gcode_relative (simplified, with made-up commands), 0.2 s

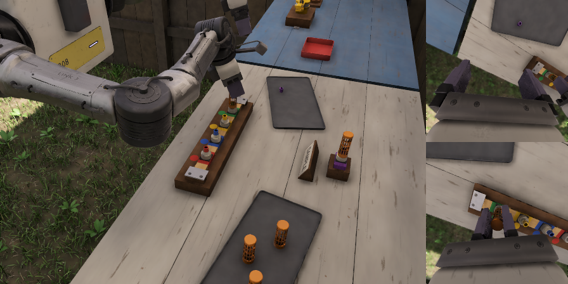R 473 134 115, 30 19 -94, 54 -84 0, 21. L 419 372 205, 29 11 -95, 34 -94 -1, 94. Camera 728 -689 628, -28 72 -63, 93 36 0

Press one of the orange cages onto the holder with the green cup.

T1 G91 G1 X1.3 Y1.1 Z-0.5 A0.0 B0.0 C0.0 S12.0
